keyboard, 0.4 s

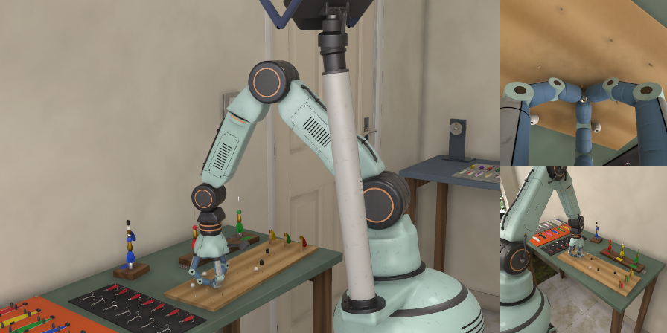R -116 670 1554, 0 100 -1, -60 0 -80, 8, tips 0 -12 132, 10 6 132, -11 6 132. Base. Camera 679, -1 22 98, 100 2 0

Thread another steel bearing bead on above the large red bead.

> a7 r47 w26 x8
